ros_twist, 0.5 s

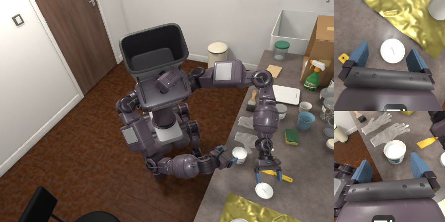R 665 206 118, -32 87 -38, 94 34 -1, 94. L 848 342 74, 76 -21 -61, -27 -96 0, 94. Camera 1272 -186 1205, -69 12 -71, 30 95 -12

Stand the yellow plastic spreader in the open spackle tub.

right_twist: {linear: {x: -0.046, y: -0.198, z: 0.047}, angular: {x: 0.00, y: 0.00, z: 0.01}}
right_gripper: {position: 0.094}
left_twist: {linear: {x: -0.020, y: 0.070, z: 0.004}, angular: {x: 0.00, y: 0.10, z: 0.66}}
left_gripper: {position: 0.064}
